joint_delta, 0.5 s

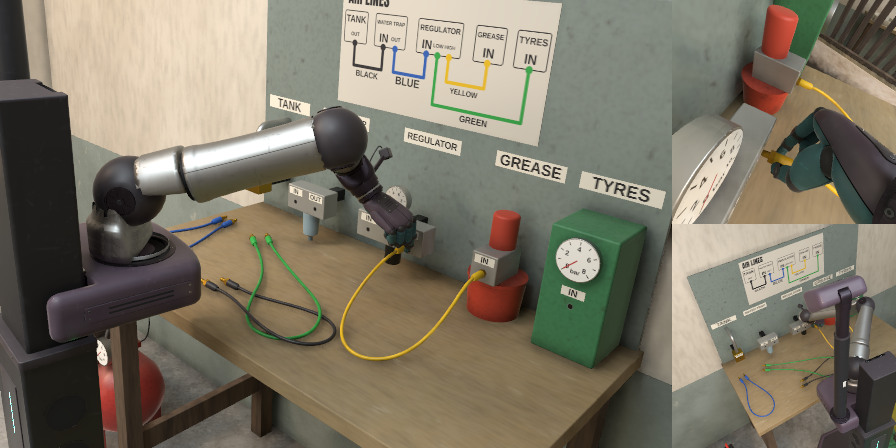R joints 40 72 70 93 68 -83 -37, 642 -79 116, 33 5 -94, 16 -99 0, 3, tips 15 33 124, 16 58 126, 7 45 63, -10 43 56, -22 42 51. Torso joints 704. Base. Camera -359 -1001 684, 61 70 -36, 77 -64 6

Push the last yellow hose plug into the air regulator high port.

R477508495464501504488497t505531486i507467482m500500500r500500500l500500500 B500500500
